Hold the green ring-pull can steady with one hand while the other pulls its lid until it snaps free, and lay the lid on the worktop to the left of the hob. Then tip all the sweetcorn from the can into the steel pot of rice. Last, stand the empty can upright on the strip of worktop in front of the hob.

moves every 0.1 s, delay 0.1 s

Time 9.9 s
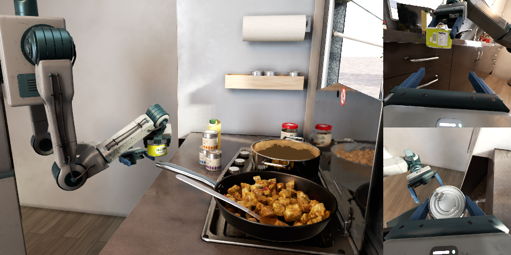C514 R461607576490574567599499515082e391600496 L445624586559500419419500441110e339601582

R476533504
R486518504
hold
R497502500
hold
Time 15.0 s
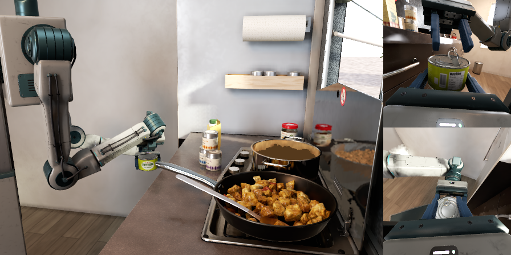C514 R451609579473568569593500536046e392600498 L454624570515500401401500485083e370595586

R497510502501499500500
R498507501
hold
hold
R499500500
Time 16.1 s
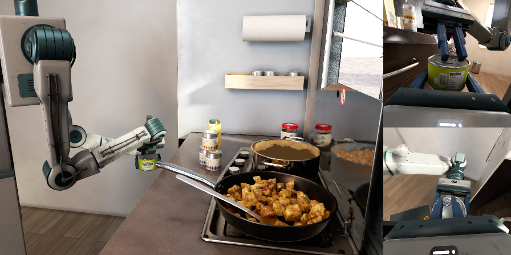C514 R451612580472567569593500537020e391600498 L454624570514500401401499486083e370594586

hold
hold
hold
hold
hold
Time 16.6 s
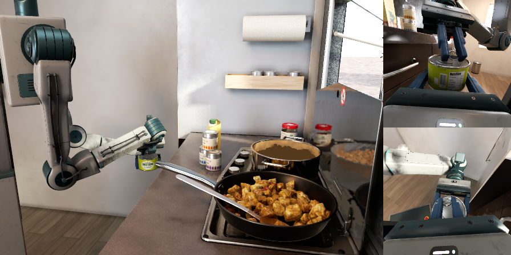C514 R451612580472567569593500537020e391600498 L454624570514500401401499486083e370594586

R500497500
R499495500
R499493501
R499491502
R498489502
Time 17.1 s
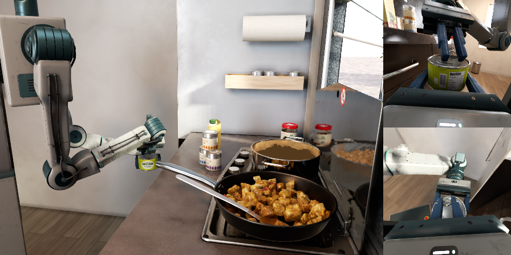C514 R451612580473568568593500537020e391600498 L454624570514500401401500486083e370594586

R498486503
R498483502 L498502499
R498486501
R499486500
R499486500
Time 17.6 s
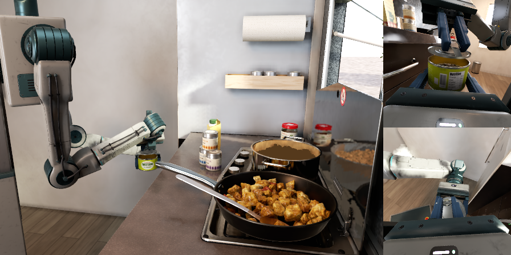C514 R450607581472567569593500537020e391600501 L454624570514500401401500486083e370595586

R499489500
R499493499
hold
R499498499
hold
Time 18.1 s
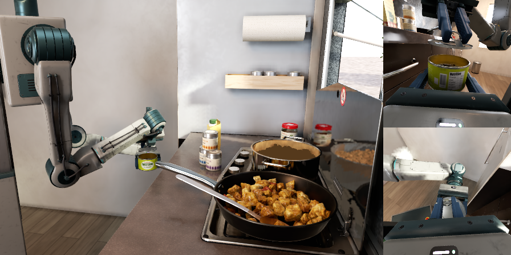C514 R450604581472567569593500537020e392600501 L454624570514500401401500486083e370595586

hold
R505494498500502500500
R513489497500505500500
R527482498500511500500
R538477500500517500500
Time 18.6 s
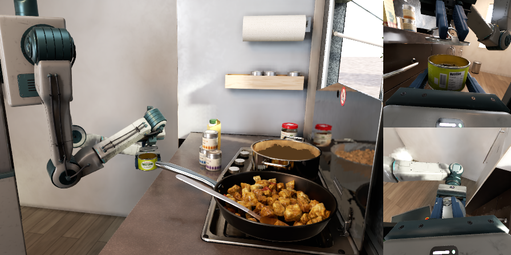C514 R454602580475567570594500533020e395600500 L454624570514500401401500486083e370595586

R547474503501522500500
R552473505501525499500
R553473507501526499500
R554474508500526499500
R554475508500527500500
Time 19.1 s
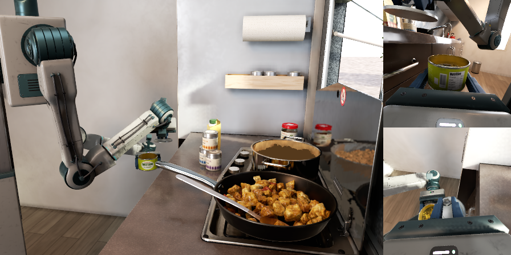C514 R473593582498567574600500502020e407600500 L454624570514500401401500486083e370595586

R554476508500527500500
R555478508500527500500
R555480508500527499500
R557484508500527499500
R558488507500527499500
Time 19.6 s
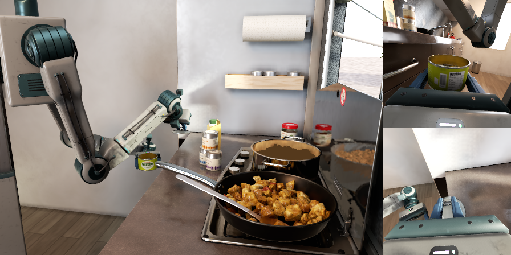C514 R495585585524567570594500467020e417597507 L454624570514500401401500486083e370595586

R560494505500527499500
R561499503500527500500
R562503501500527500500
R562505499500527500500
R561506497500527499500
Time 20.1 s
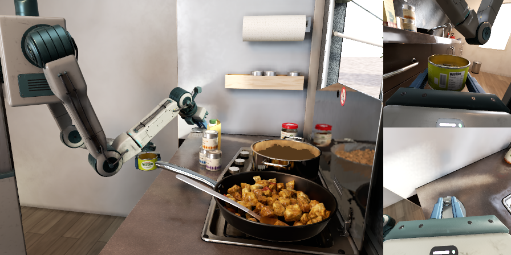C514 R516584587545567559579500439020e425594512 L454624570514500401401500486083e370595586

R560507496500526499500
R559506495500526499500
R558506494500527499500
R557506493500527500500
R556507493500527500500
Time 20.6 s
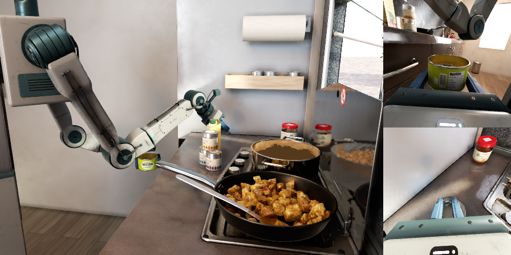C514 R540587585563567540553500415020e436589517 L454624570514500401401500486083e370595586

R555509493500527500500
R554511492499526500500
R552515492499525500500
R547519492499523499500
R536521494500518499500
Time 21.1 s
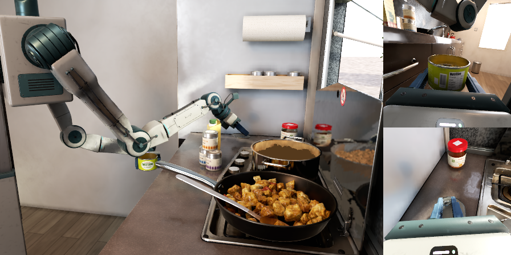C514 R564593582573567513518500402020e451579525 L454624570514500401401500486083e370595586

R522520495500512500518
R511514497
R503507498500503500500
hold
hold
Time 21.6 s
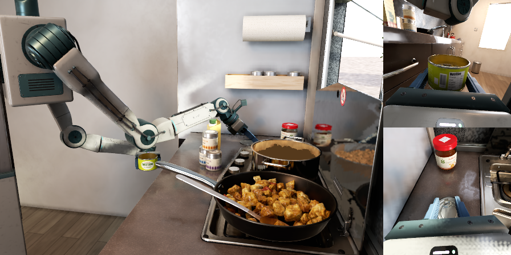C514 R570598580574567505507500400038e455575526 L454624570514500401401500486083e370595586

hold
hold
hold
R495493500500499500500
R489487500500498500500
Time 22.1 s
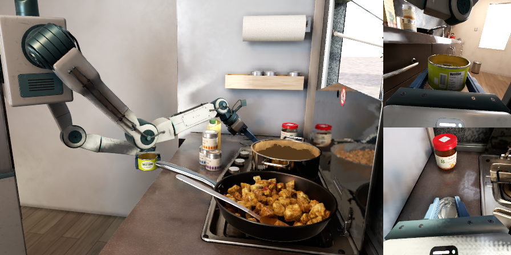C514 R569598581574567505507500400038e455575526 L454624570514500401401500486083e370595586

R474480501500493500500
R458477501500488499540
R443477501500483499540
R434479501500479498540
R429482501501477498540
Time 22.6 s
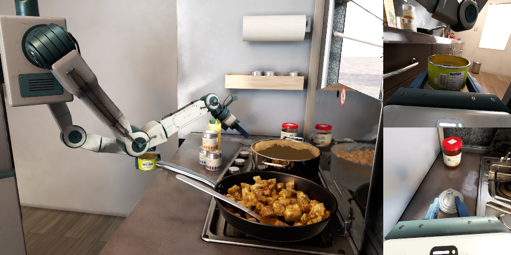C514 R554591581573566517523500403038e444583523 L454624570514500401401500486083e370595586

R427485500501476498540
R426486498501476498540
R426487496501476498534
R425487494501477498500
R425487492501477498500
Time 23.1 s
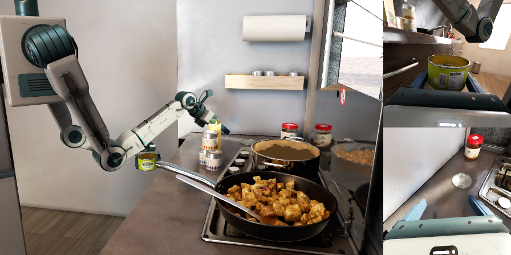C514 R527586581566564540552500414106e423594517 L454624570514500401401500486083e370595586

R425488489501478499500
R426490486501478499500
R426493483501478499500
R427497481501477499500
R428503478502476499500
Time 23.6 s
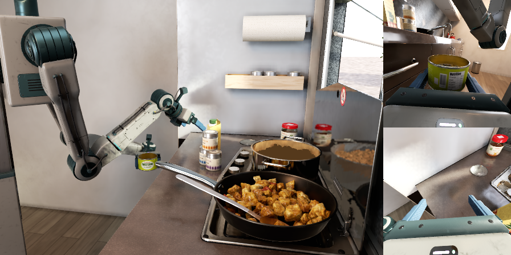C514 R498583576553562558574500433106e403598509 L454624570514500401401500486083e370595586

R429509476502476499500
R432517474502475499500
R435524473502475499500
R439532475502474499500
R442539478502475500500
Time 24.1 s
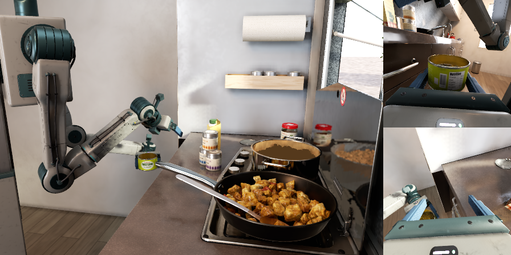C514 R473589567532560573592499460106e387600487 L454624570514500401401500486083e370595586

R447547486503476500500
R452552496503477500500
R462555512502480500500
R471552525502484500500
R481544533501490500500
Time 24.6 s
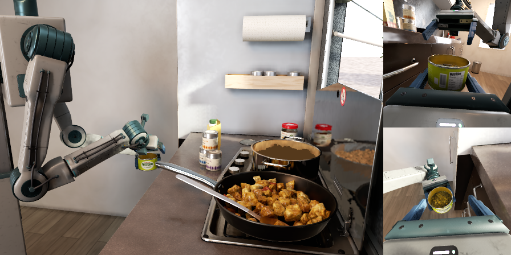C514 R456609567510558581599500488106e376598476 L454624570514500401401500486083e370594586

R489534533500494500500
R494521527500497500500
R497512518
R498506510
R499502504
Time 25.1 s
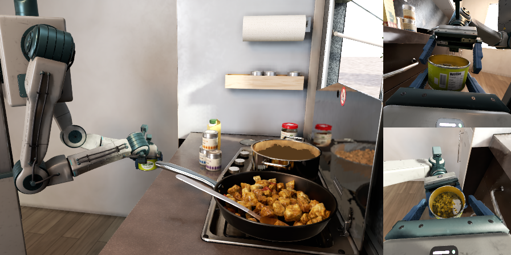C514 R453618577505557582600500494106e373597486 L454624570514500401401500486083e370595586

hold
R500499500500500500460
R500499500500500500460
R499499500500500500460
R499498500500500500460
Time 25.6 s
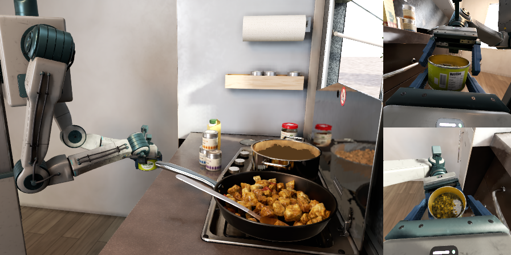C514 R453619577505557582600500494082e373598487 L454624570514500401401500486083e370595586

R499498499500500500460
R499498499500500500490
R499498499500500500490
R499499499500500500490
hold
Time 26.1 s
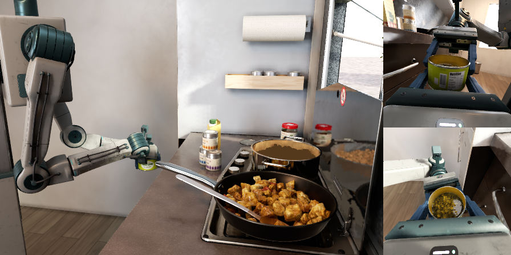C514 R453619577505558582600500494082e373597487 L454624570514500401401500486083e370595586

hold
hold
R499498500
hold
hold
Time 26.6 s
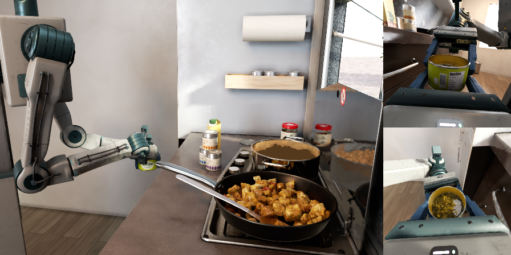C514 R453619577505558582600500494082e373597487 L454624570514500401401500486083e370595586

hold
L499499500500500500522
hold
hold
hold
